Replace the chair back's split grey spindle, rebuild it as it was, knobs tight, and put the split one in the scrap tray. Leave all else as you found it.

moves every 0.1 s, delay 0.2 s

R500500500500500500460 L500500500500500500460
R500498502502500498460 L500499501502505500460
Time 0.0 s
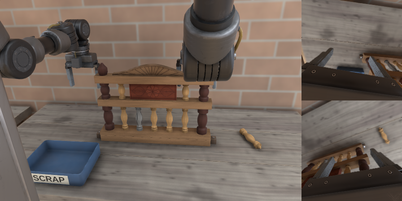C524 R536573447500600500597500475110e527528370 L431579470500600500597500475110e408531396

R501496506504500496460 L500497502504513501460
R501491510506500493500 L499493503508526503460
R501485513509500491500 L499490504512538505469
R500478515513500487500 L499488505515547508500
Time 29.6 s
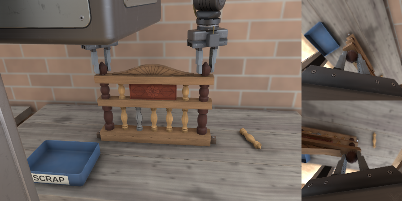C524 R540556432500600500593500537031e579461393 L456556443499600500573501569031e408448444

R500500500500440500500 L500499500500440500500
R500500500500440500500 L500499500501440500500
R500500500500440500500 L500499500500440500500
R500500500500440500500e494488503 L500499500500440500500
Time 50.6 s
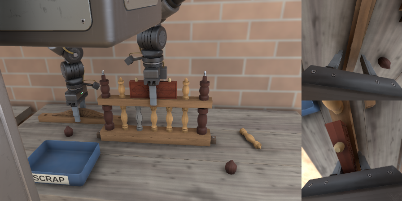C524 R499581437500600500513500599036e543480408 L419614476500600501487501401055e393500437

R500473500 L501481493501516492481
R500478500 L505486486503527481500
R500486499 L507488477508535473500e433487492
R500492499500500500500 L509489470514538468500e430495483
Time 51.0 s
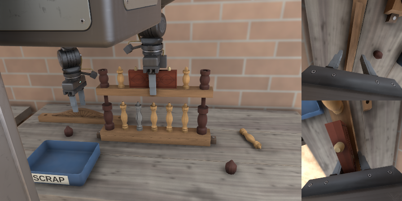C524 R499572437500600500513500599036e544475409 L419604475505600501477502403055e385493440

L513489462522537468500
L516489456529534469500
L520489450536530474500
L524489445542525479500e459535459
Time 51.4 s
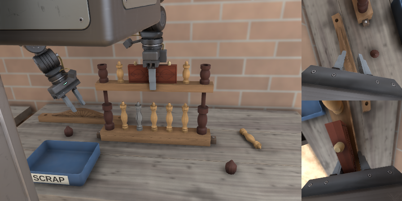C524 R499569437500600500513500599036e545473409 L423600464545589507440535428036e359490433

L531490444548519486500e478546461
L539493445551513494500
L549497451552508503500
L558503460550502512500
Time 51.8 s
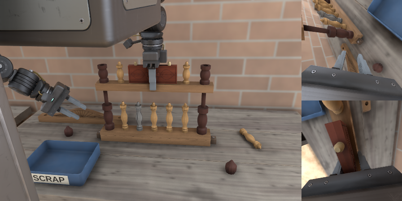C524 R499569437500600500513500599036e545473409 L433596444573563528439578485036e343503419

L563508471546499519500e571576463
L568511480544497525500
L562509492539498528500e581554457
L551507501533500529500e569535466
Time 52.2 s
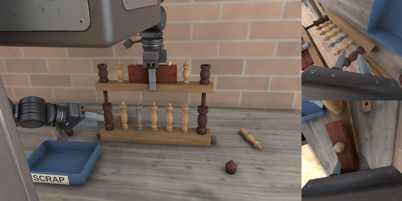C524 R499569437500600500513500599036e545473409 L455596428569543559429559539036e360530406

L535504508523502524500
L521502511513502514500
L510501509505501506500
L504500505
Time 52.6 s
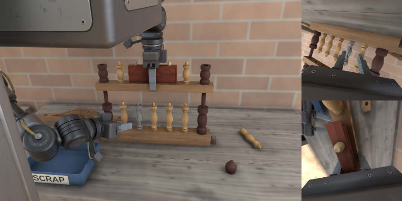C524 R499569437500600500513500599036e545473409 L476599428554535576417507555036e388545394

hold
hold
hold
L504501505
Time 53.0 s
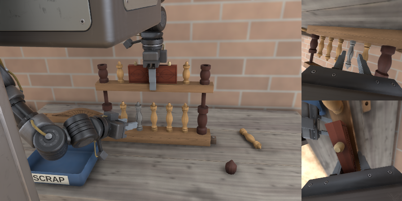C524 R499569437500600500513500599036e545473409 L478599430553535577417500556036e391545395

L509501511
L513501516
L515501518500501500500
L514501517
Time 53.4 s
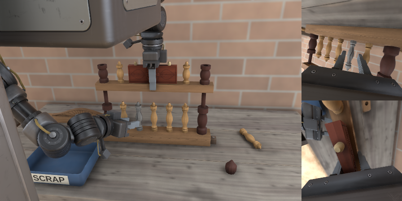C524 R499569437500600500513500599036e545473409 L481599433553534578417500556036e392545395

L511501514
L507501507500500500500
hold
hold
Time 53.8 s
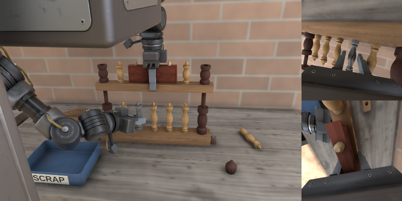C524 R499569437500600500513500599036e545473409 L486600440554534577418500557036e396544398

L499499500500500500464
hold
hold
L500500499
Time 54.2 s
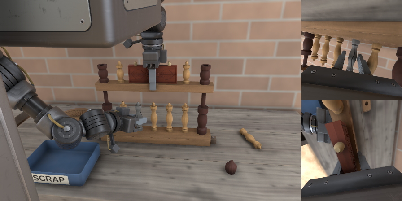C524 R499569437500600500513500599036e545473409 L486600440554534577418500557036e397544398

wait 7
L500500498
hold
hold
L500495498
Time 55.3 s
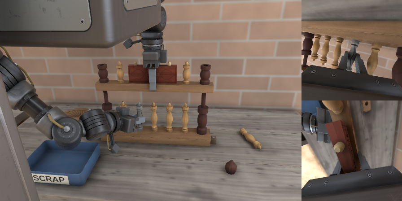C524 R499569437500600500513500599036e545473409 L486600440554534577418500557022e397544398

L500491498
L500487499
L500488498
L496491494
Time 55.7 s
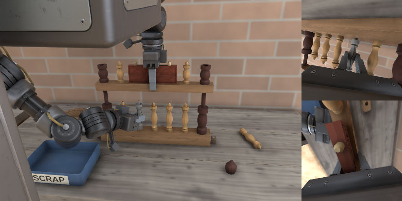C524 R499569437500600500513500599036e545473409 L486598440553534577418500557022e396543399

L491496487
L485499479e491503493
R500499500 L482500474499500500500e488504492
R500504500 L481501474494501501500e482500499
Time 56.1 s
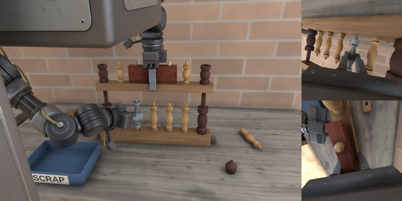C524 R499569437500600500513500599036e545473409 L483595436554534577418500557022e394543399

R500510499 L480502477486502501500
R500518499 L472500475472505498500
R500523500 L463498469461507495500
R500520500 L459496469458506496500
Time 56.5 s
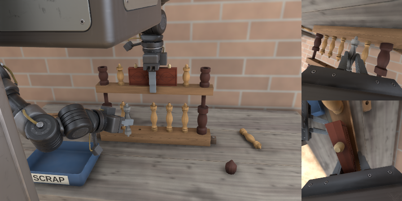C524 R499572437500600500513500599036e545475409 L476595426555545571419508558022e386543399

R500514500 L460496472460504500500e447443540
R500510499 L462497475462502505500e466442540
R501508499 L464499477465500512500e488447539
R501506500 L465501479468499517500e506453538
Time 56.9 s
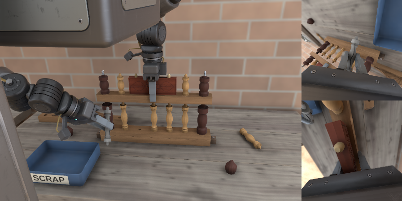C524 R499580437500600500513500599036e543480408 L460594414561571534424542549022e361526412

R500505500 L465503481470498523500e526459539
R500506499 L463506481470497530500e548464539
R500505499 L463509481472495537500
L467514484475494539500
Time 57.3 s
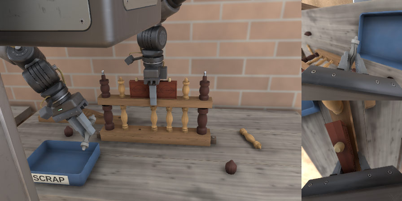C524 R499583437500600500513500599036e542483408 L447595405543590499414541529022e360507426

R501501500 L476516488479493534500
L487516493487495521500
L495514497494497510500
L498509500498499503500
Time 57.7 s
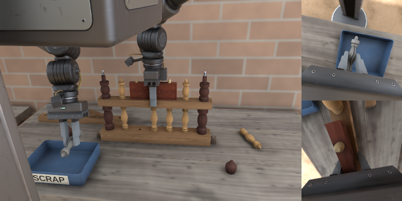C524 R499584437500600500513500599036e542483408 L435600399500595469401504513022e384501436

L500503501
hold
hold
hold
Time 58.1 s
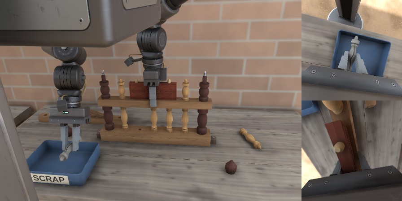C524 R499584437500600500513500599036e542484408 L435603398496594466401500512022e389504435

hold
hold
L500500501
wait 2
R501501500500500500519 L500508500
L501517500
R500493500 L501527499
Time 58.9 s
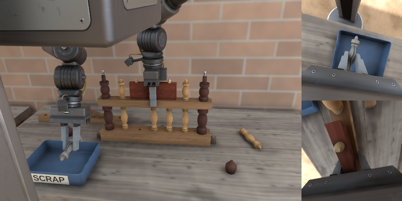C524 R499584437500600500513500599036e542483408 L435603399496594466401500512022e389504435

R500483500 L501532499
R500472500 L499527499
R499467499 L499519500501500500518
R500464500 L500509500
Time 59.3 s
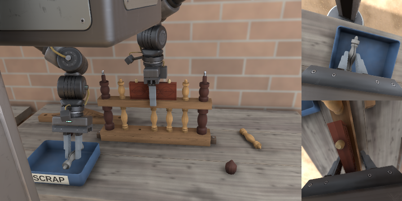C524 R499581437500600500513500599055e543482408 L435613399496594465401500512022e391510432

R500464500
R502466500501500500500
R504470499502501501493
R517474496504505502500e529482491
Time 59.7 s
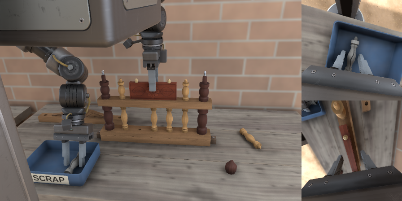C524 R499565437500600500513500599055e547471409 L435618398496594466401500512040e392513430

R530477492505510504500e542484485
R543479489506514505500
R549482487506515506500
R552484487505516506500
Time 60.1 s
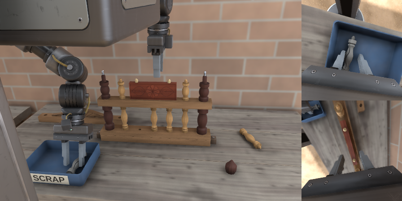C524 R505556436498600505520495598048e557465406 L435618399496594466401500512040e392512430

R551486488505517507500
R550490489504518507500
R550495488503517507500
R549502491503517507500e540504454
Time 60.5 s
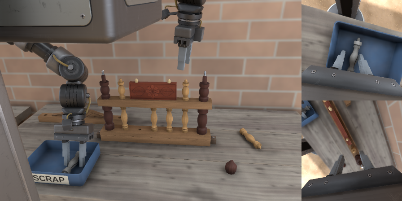C524 R526549431491599515542490590048e581463391 L435618398496594466401500512040e392512430

R548509493503518507500e533506457
R545520496502518506500
R542528499501519505500
R539536503501519504500
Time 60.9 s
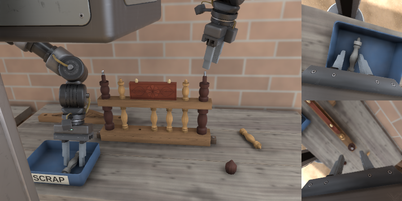C524 R548550427486596523566492575048e600466370 L435618398496594466401500512040e392513430

R537541505501518504500
R536544505501518503500
R534544505501518503500
R532546506501517502500
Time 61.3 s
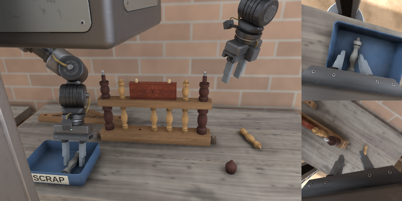C524 R562563429486595527582496558048e603473363 L435618398496594466401500512040e392513430

R530546507501516502500e494524499
R526549506502514502500e491527503
R523550505502512501500e489528504
R517551503501509501500
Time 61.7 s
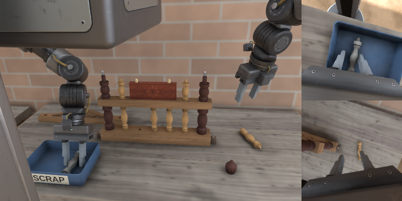C524 R575581431489595530593499537048e602484360 L435618398496594466401500512040e392513430

R511547504501506501500
R504537503501503500500
R500526501
R498513500
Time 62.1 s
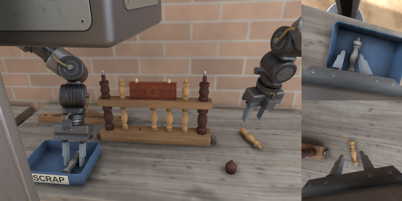C524 R583601432492594533597500524048e597495362 L435618398496594466401500512040e392513430

R499505500
hold
hold
hold
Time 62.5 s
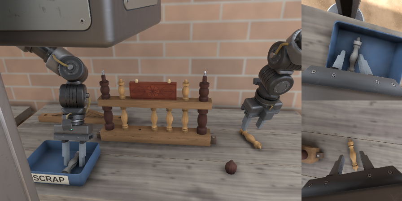C524 R584608433492594534597500523048e594501364 L435618398496594466401500512040e392513430

R499506500500501500500 L500492500
R499513500 L500482500
R499520500 L500472501
R500522500 L500466500500499500515e493478512
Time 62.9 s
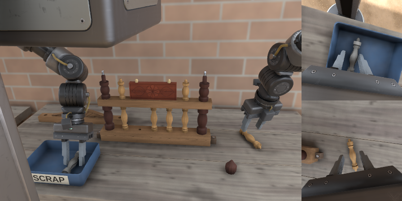C524 R583610433493594533598500522048e594501364 L435616398496594466401500512040e392512431

R500521499 L503459502501494499500
R500515500500500500460 L508452504502488497500
R499508500500500500460 L517444509503477495500
R500501500500500500460 L526438513503468494500
